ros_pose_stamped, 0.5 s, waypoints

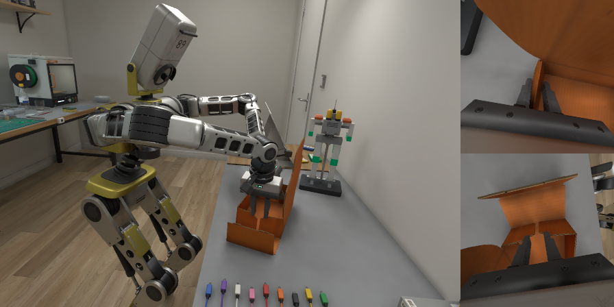R 515 -125 75, 2 14 -99, -100 1 -2, 27. L 554 90 40, 55 -1 -84, -4 -100 -1, 22. Base. Camera 637 -804 488, -30 90 -33, 94 34 6
right_pose: {position: {x: 0.5146, y: -0.1253, z: 0.0749}, orientation: {x: -0.701, y: 0.710, z: 0.045, w: 0.057}}
right_gripper: {position: 0.0272}
left_pose: {position: {x: 0.5543, y: 0.0896, z: 0.0405}, orientation: {x: 0.958, y: -0.020, z: 0.286, w: 0.001}}
left_gripper: {position: 0.0218}
base: {forward: 0.0000, left: 0.0000, turn_left: 0.000}

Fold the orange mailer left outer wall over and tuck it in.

right_pose: {position: {x: 0.5144, y: -0.1268, z: 0.0607}, orientation: {x: -0.701, y: 0.709, z: 0.047, w: 0.050}}
right_gripper: {position: 0.0296}
left_pose: {position: {x: 0.5601, y: 0.1035, z: 0.0193}, orientation: {x: 0.944, y: -0.049, z: 0.313, w: -0.095}}
left_gripper: {position: 0.0368}
base: {forward: 0.0000, left: 0.0001, turn_left: 0.000}
